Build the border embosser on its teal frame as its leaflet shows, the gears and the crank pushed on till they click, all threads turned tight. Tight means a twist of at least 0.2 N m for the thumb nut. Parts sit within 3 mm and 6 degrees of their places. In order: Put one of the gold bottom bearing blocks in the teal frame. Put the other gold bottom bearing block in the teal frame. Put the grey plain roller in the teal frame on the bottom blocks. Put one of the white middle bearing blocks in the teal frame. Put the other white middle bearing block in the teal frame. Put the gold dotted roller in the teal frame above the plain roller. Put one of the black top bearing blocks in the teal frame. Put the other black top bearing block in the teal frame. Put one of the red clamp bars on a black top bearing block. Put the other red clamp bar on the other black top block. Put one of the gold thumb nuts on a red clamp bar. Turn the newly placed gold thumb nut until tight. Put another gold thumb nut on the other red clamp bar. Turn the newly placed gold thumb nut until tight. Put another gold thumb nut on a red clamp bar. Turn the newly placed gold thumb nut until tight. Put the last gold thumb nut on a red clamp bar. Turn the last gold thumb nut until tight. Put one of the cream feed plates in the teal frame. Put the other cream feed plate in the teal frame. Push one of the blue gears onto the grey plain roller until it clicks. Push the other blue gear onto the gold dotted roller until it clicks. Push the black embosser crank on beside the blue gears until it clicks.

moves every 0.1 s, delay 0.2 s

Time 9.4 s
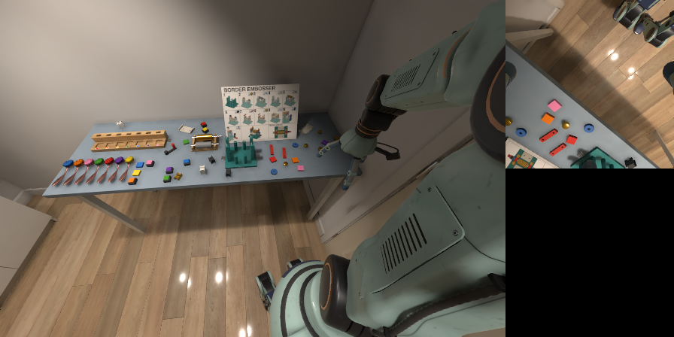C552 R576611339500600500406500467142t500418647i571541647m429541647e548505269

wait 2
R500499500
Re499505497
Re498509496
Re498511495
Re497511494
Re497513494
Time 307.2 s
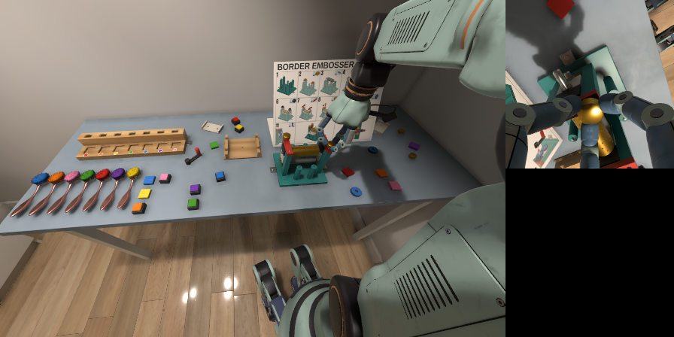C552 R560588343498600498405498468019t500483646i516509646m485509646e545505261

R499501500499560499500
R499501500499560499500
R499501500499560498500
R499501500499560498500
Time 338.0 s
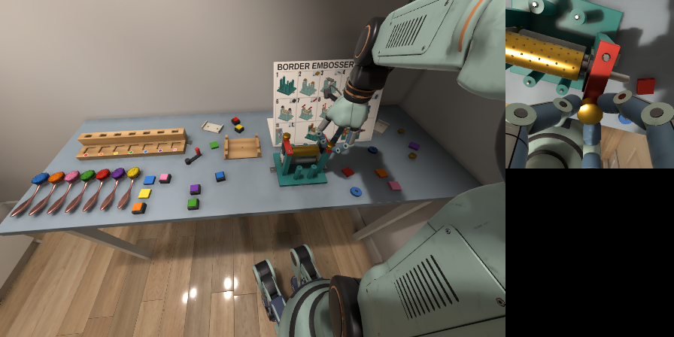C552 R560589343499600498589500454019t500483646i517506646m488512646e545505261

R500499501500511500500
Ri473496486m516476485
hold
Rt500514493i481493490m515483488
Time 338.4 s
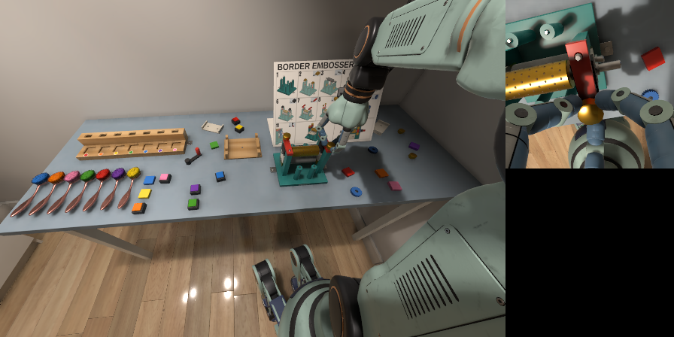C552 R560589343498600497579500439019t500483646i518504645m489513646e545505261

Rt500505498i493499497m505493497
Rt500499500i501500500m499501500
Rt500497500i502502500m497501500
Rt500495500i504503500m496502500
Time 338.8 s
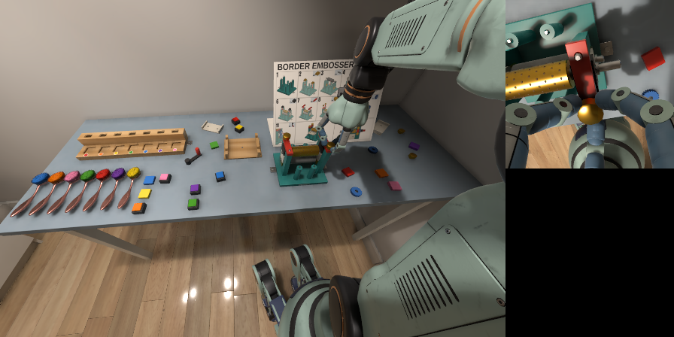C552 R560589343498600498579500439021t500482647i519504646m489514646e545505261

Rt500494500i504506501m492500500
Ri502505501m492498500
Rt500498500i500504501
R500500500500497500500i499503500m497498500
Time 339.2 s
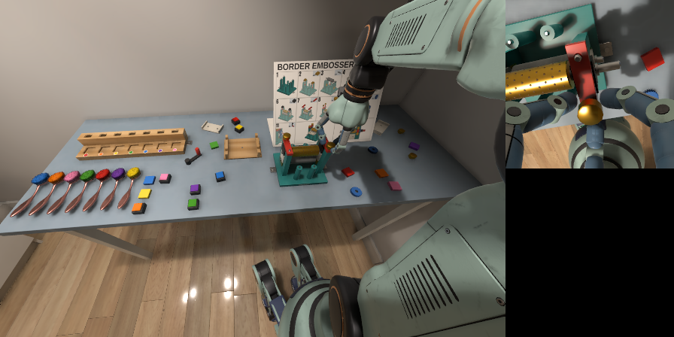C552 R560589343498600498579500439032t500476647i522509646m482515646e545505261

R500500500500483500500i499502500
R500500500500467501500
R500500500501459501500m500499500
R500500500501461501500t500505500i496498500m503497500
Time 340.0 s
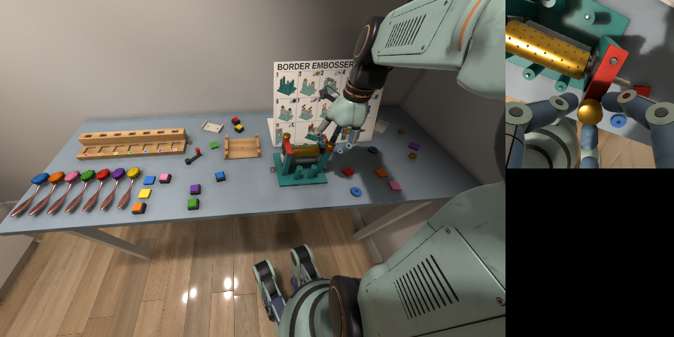C552 R560589343498600497600501497024t500481647i517510646m482510646e545505261

Rt500500499i496498500m502499500
Rt500506497i493496496m508496496
Rt500518490i479487486m522487486
Rt500529483i468481474m533481474
Rt500530481i466480471m535480471
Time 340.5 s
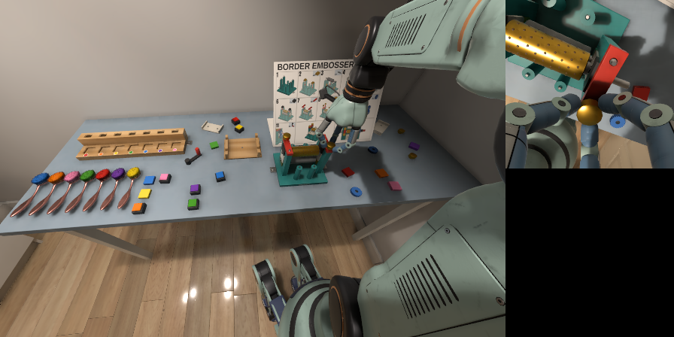C552 R560589343499600498600501497019t500483646i515508646m484509646e545505261

R500499500500501500500
R500499500500506500500
R500499500500511500500
R501499500500512500500i466481472
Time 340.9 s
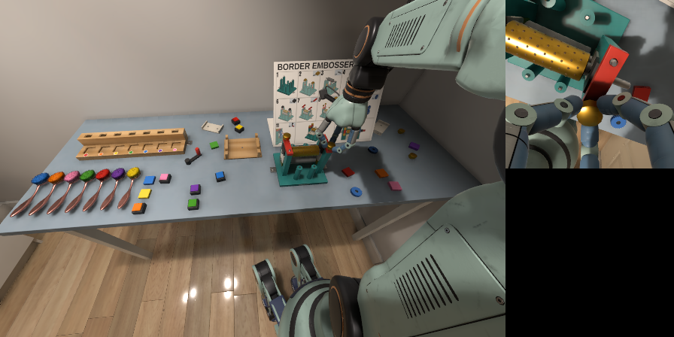C552 R560589343498600497600501493018t500484646i514508645m485510646e545505261

R500499500500512499500
R500499500500511499500
R500499500500510500500i464484471m531477472
R501499501500510500500
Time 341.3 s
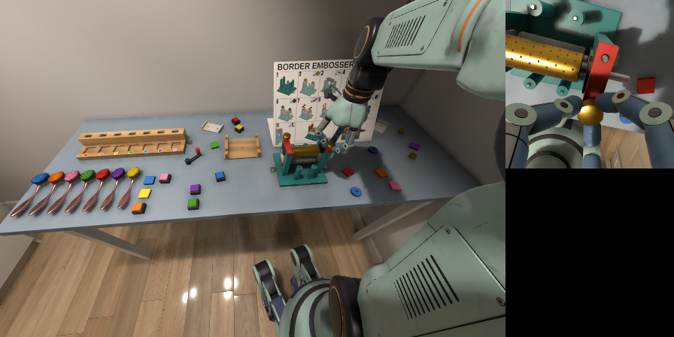C552 R560589343499600498597501476018t500484646i516506646m487511645e545505261

R501499501500510500500i462486471m529475473
R501499501500509500500
R501499501500507500500
R501499501500507499500i461488471m528473473
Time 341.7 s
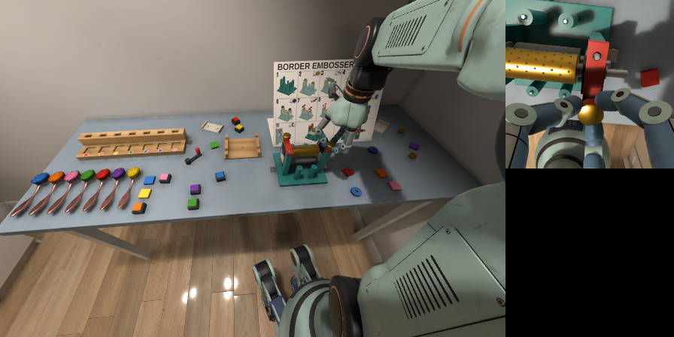C552 R560589343498600498593501463018t500484646i517505646m488512645e545505261

R501499501500508499500
R500499501499508500500i461489471m528472472
R500499500499508500500
R500499500500508500500i461491471m527470471
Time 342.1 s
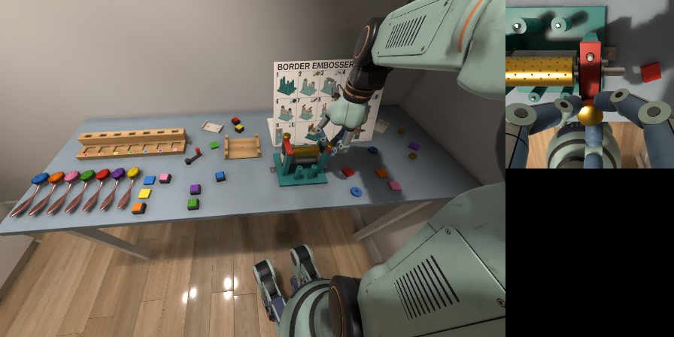C552 R560589343498600497588500453018t500484645i516504645m488513645e545505261

R500499500500507500500
R500499500500507500500t501528482i460493471m526468471
R500499500500507499500
R500499500500507499500t501528482i460494472m526467471
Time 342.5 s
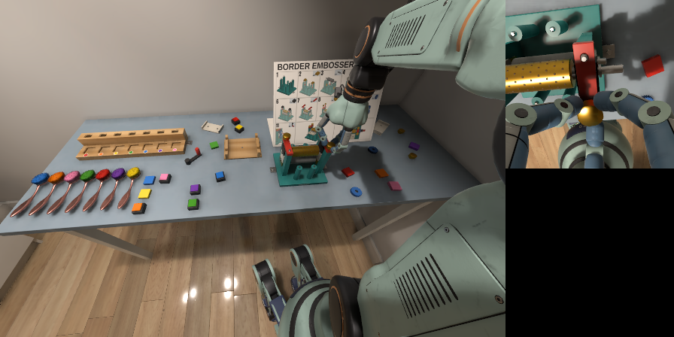C552 R560589343498600497583500444018t500484645i516504645m488513645e545505261

R500499500500506500500
R500499500500504500500t501528482i460495472m525466471
hold
Rt501528482i460495472m525465470
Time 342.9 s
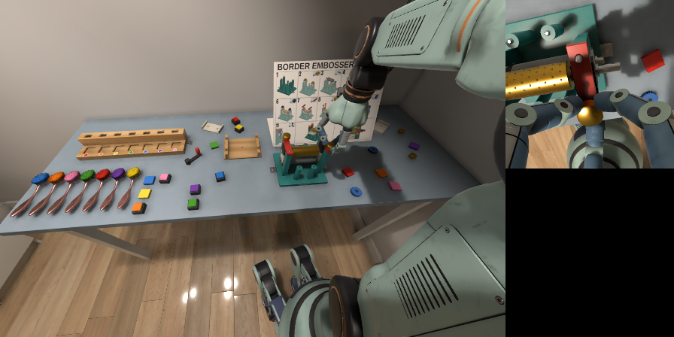C552 R560589343498600498580500440018t500484645i516504645m488513645e545505261

Rt501528482i460495472
Rt501522487i467494479m523471477
Rt500508496i489497495m509491495
Rt500499500i501500500m500501500
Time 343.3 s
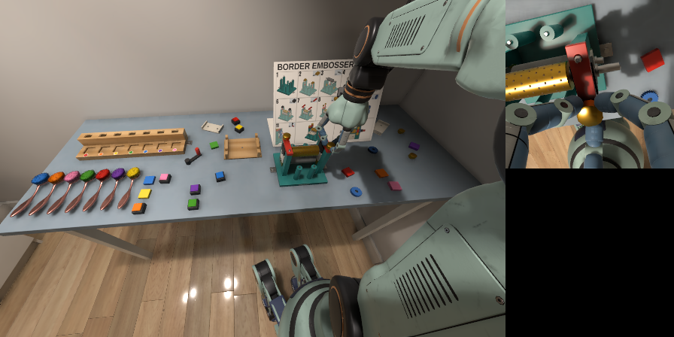C552 R560589343499600498580500440018t500484645i516505645m488513645e545505261

Rt500497500i502502500m497501500
Rt500495500i503503500m495501500
Rt500489500i508509500m489502500
Ri508510501m489501501
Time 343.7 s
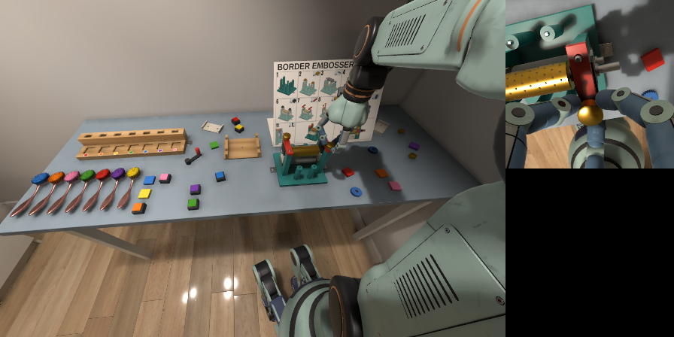C552 R560589343499600498579500439024t500481646i519506646m485515646e545505261

Rt500494501i505507501m492500501
hold
Rm499499500
R500498500m500499500
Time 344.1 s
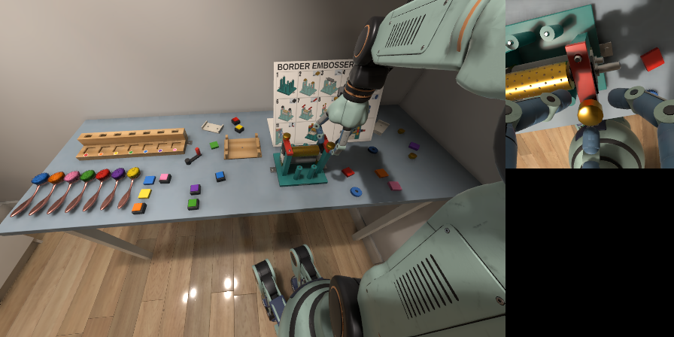C552 R560589343499600498579500439042t500471647i525514647m475515647e545505261

R501490500500499500500
R504481500500496500500
R512478502500486500500
R521481504500476501500t500499500
R529489505500468501500
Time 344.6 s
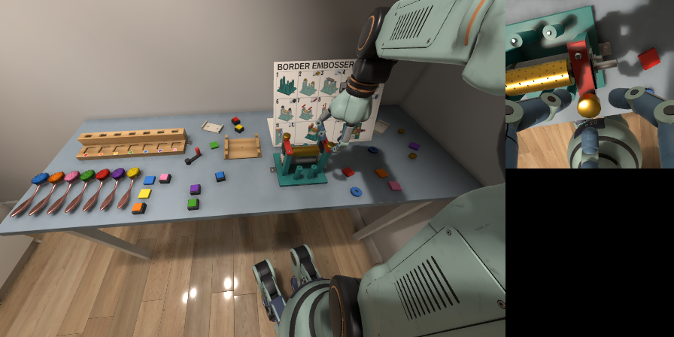C552 R561583343499600498582500443042t500472647i525514647m475515647e545505261

R534495506501462500500
R535499507501459500500
R536500507501458500500
R536500506500459500500
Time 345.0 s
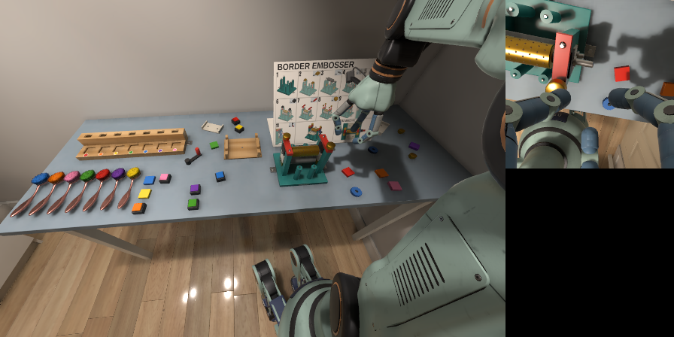C552 R574579346499600498600501490042t500471647i525514647m475515647e546506266

R535500506500459500500
R535500507501459500500
R535500507501459500500
R535500506501459500500
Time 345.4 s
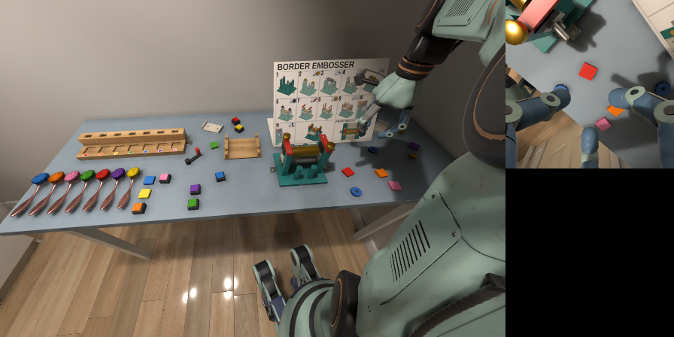C552 R592579349499600499582502557042t500471647i525514647m475515647e551508273

R536500507500459500500
R535500507500460500500
R535500507501459500500
R536500506501458500500
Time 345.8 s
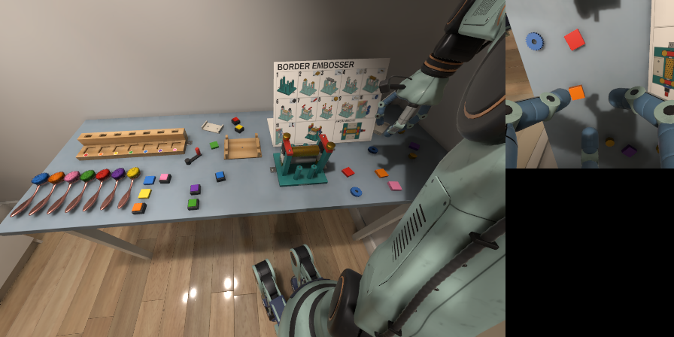C552 R607579352499600499534502594042t500471647i525514647m475515647e558511281

R535500506501460499500
R536500507501459499500
R536500507500459500500
R535501506500459500500
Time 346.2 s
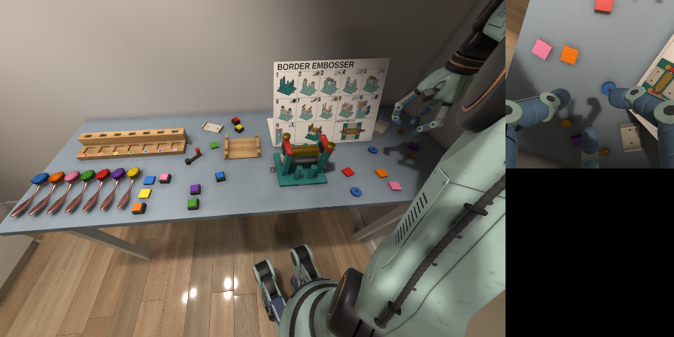C552 R621579354499600500481500598042t500471647i525514647m475515647e568515288

R536501506501458500500
R536500507501459499500
R535500507501460499500
R535502506500459500500
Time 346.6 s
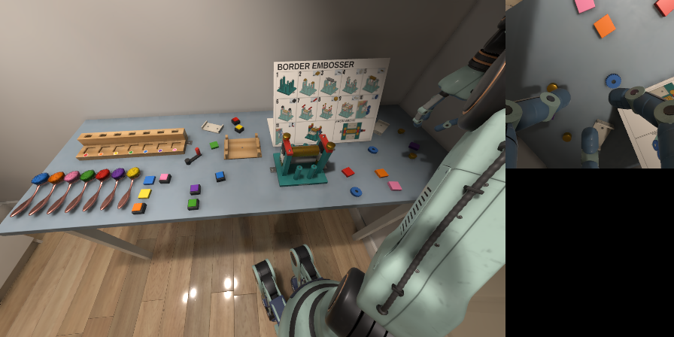C552 R637579357499600500427499568042t500471647i525514647m475515647e580522294

R535507506500459500500
R533522506501463499500
R527536506501469499500
R516545504500482500500
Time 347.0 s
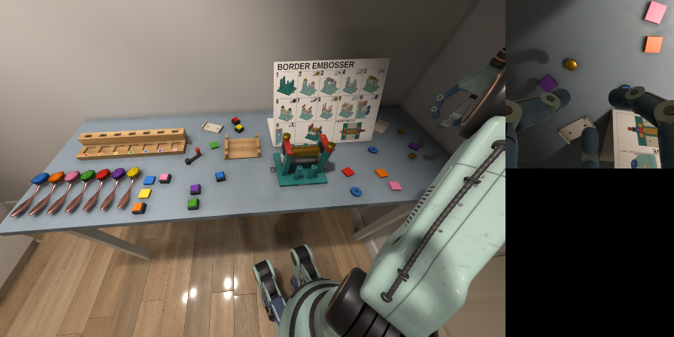C552 R652582360499600500401499514042t500471647i525514647m475515647e592533299

R506548501500494500500
R500541500
R499530500
R500523500
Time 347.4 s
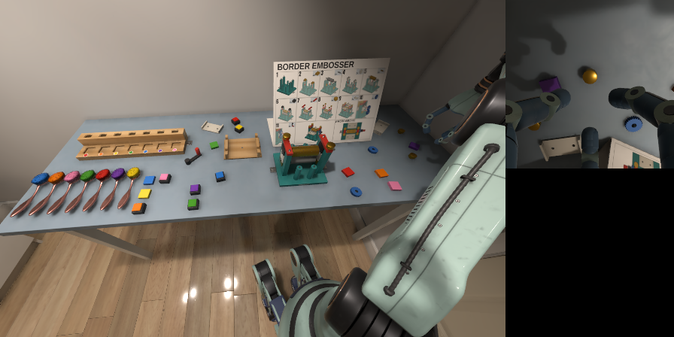C552 R658601361499600500400499492042t500471647i525514647m475515647e595536301

R500517500
R500509500
hold
hold
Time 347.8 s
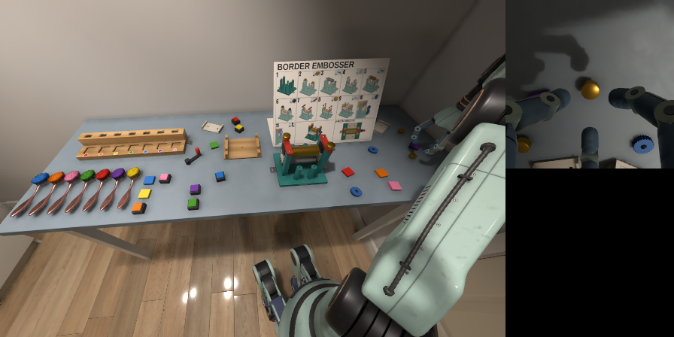C552 R658610361500600500400500492042t500471647i525514647m475515647e594536302

hold
R499509501
R499518501
R499520501
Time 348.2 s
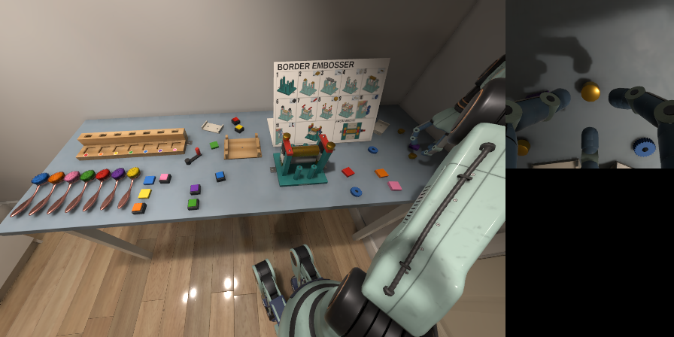C552 R658612361500600500400500492042t500471647i525514647m475515647e594537302

R499517501
R500513501
R500510500
R500508500
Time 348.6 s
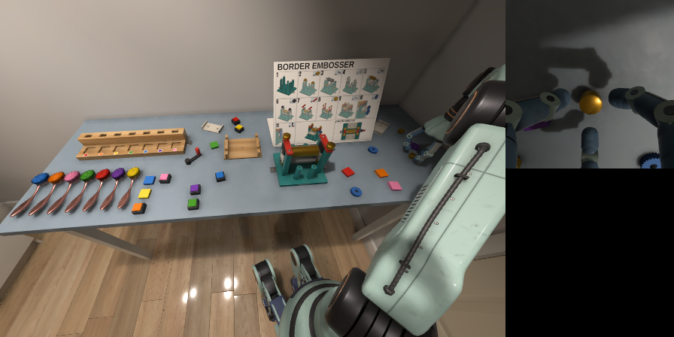C552 R658620361500600500400500492042t500471647i525514647m475515647e595538304

R500506500
hold
hold
Rt500505500i496498500m504497500
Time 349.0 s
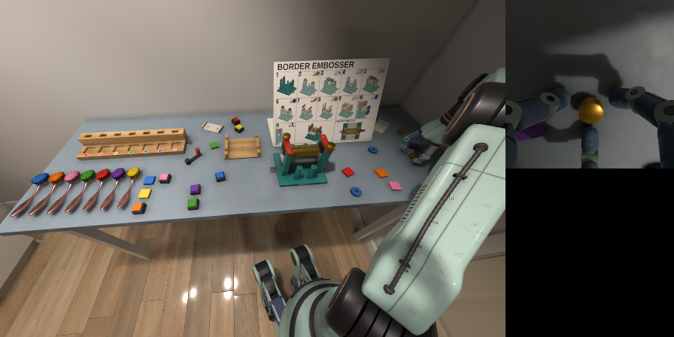C552 R658622361500600500400500492042t500471647i525514647m475515647e595539304

hold
Rt500505500i495498500m505497500
Rt500505500i495498500m505497500
Rt500505500i496498500m505498500
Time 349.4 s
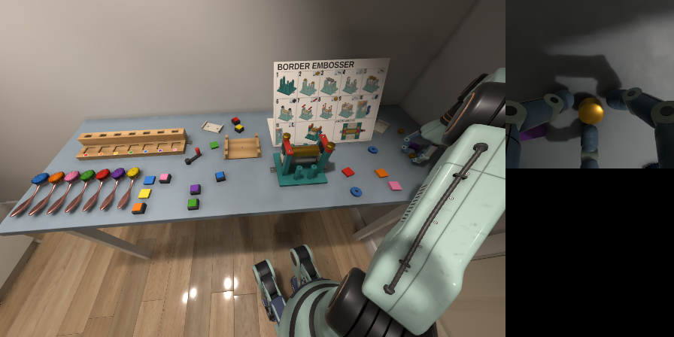C552 R658622361500600500400500492033t500476647i521512647m479512647e595539304

Rt500505500i496497500m505497500
Rt500505500i496497500m505497500
Rt500505500i496497500m505497500
Rt500501499i499499499m502499499
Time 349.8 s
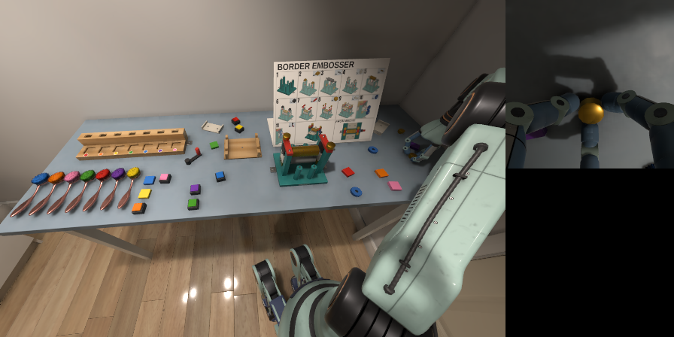C552 R658622361500600500400500492023t500481647i518510647m483509647e595539304

Rt500505497i493496496m508496496
Rt500510495i487493493m514492492
Rt500514494i482491491m517490490
Rt500513494i483491491
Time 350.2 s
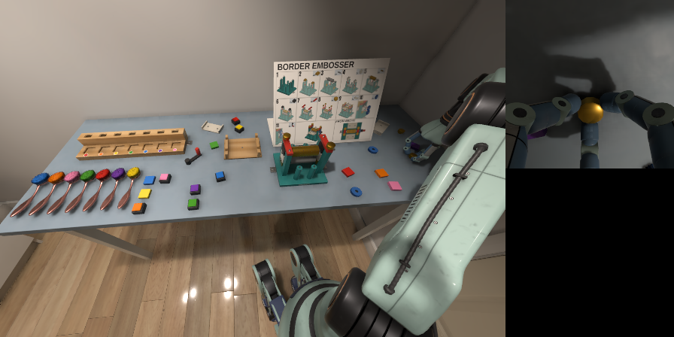C552 R658622361500600500400500492020t500482646i517509646m485509647e595539304

R500498500
R500496500
R500494500
R500493500
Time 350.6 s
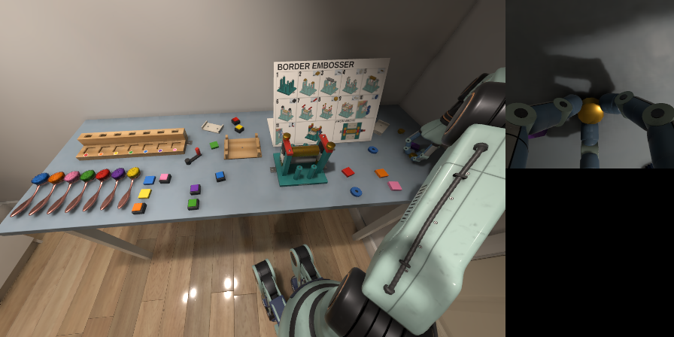C552 R658621361500600500400500492019t500483646i516509646m485509647e595538304

R500491500
R500490500
R500493500
hold
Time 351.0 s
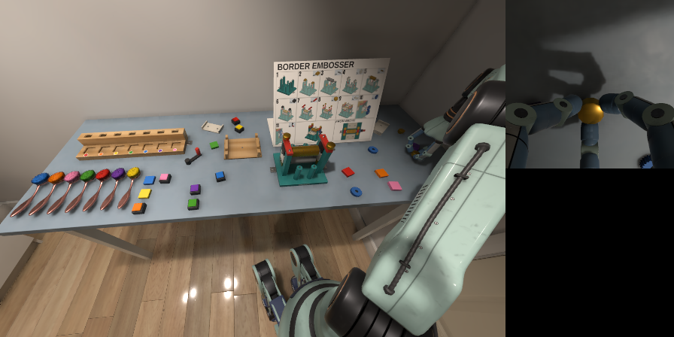C552 R658617361500600500400500492019t500483646i516509646m485509647e595538303

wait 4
R500501500
hold
hold
hold
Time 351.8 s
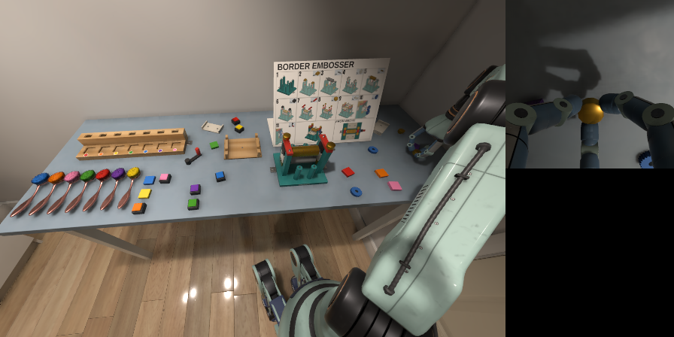C552 R658617361500600500400500492019t500483646i516509646m485509647e595538303

R500489500
R499478500
R500468499
R500461499
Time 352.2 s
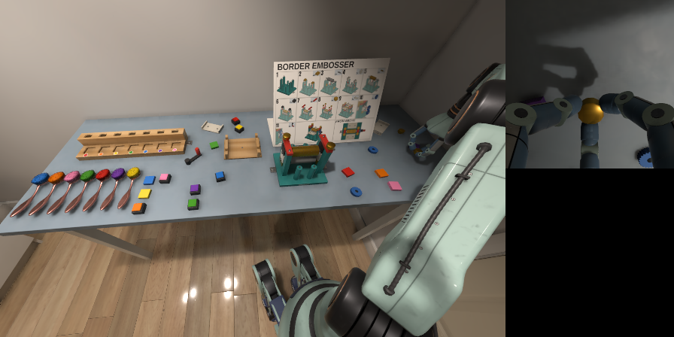C552 R657611361500600500400500492019t500483646i516509646m485509647e594537303

R500453500500499500500
R497447500
R485451499500496500500
R471459498500491500500
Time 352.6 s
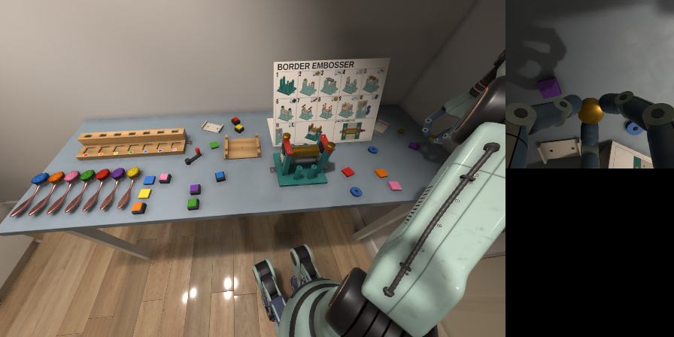C552 R657593361500600500400500491019t500483646i516509646m485509647e594535301

R456474497500487500500
R447489497500484500500
R443497497499482501500
R444500497499482501500
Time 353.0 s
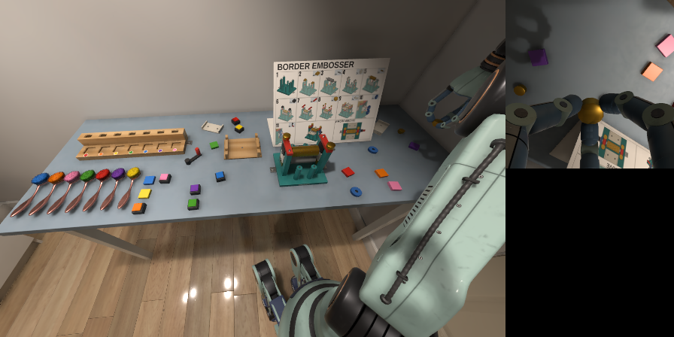C552 R637581360500600501405501470019t500483646i516509646m485509646e581524296

R445500497500483500500
R444499497500483500500
R444500497500483501500
R444500497500483501500
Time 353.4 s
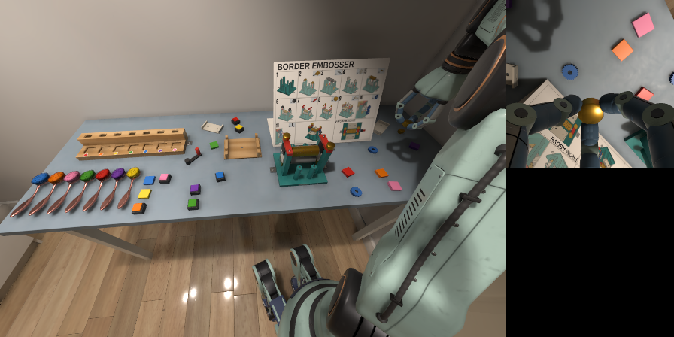C552 R615581359501600500414501449019t500483646i516509646m485509646e564515288

R443500497500483501500
R444499497500483501500
R445500497499483501500
R445500497499483501500
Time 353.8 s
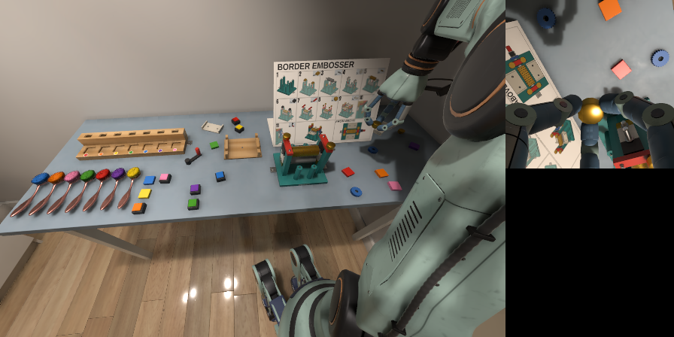C552 R590581358500600501430501428019t500483646i516509646m485509646e553510279

R447500498500483501500
R451501498500485501500
R461504499500488501500
R472506499500491501500
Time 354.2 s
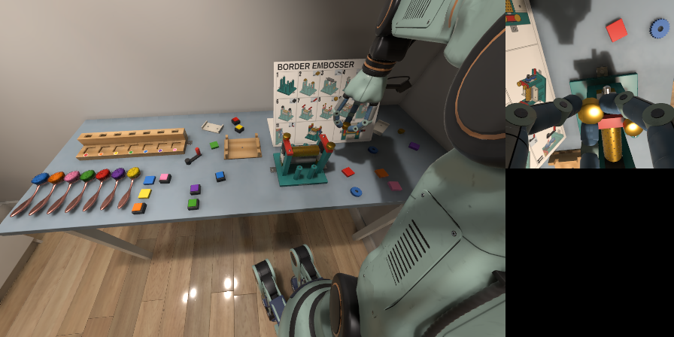C552 R565581357500600500452500412019t500483646i516509646m485509646e547508272

R484510500500495501500
R493512500500498501500
R498508500
hold
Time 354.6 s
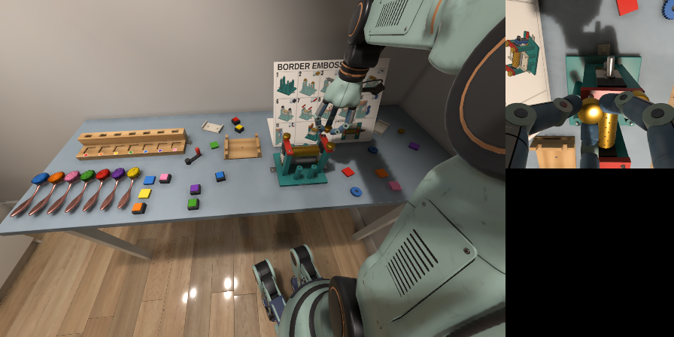C552 R559586356500600500458500409019t500483646i516509646m485509646e546507271

hold
hold
R500502500501499501500
R499504499
R499503499
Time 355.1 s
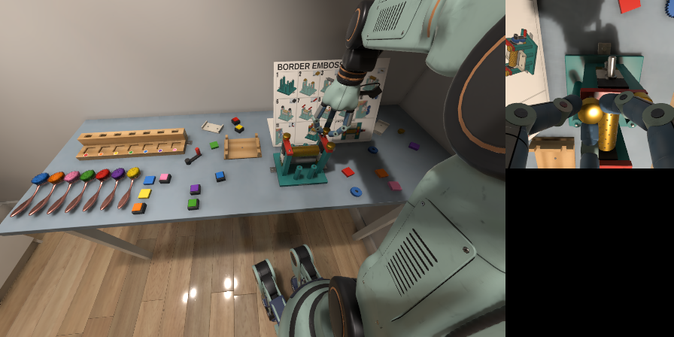C552 R559586356499600501459500409019t500483646i516509646m485509646e546507271

R500501500m517491490
hold
hold
R500501500
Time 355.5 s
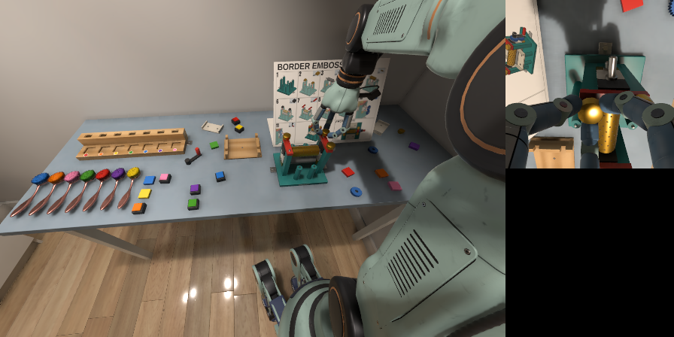C552 R558587356498600501459500409019t500483646i516509646m485509646e546507271

R500501500500500501500
R500502500
R500502500
hold
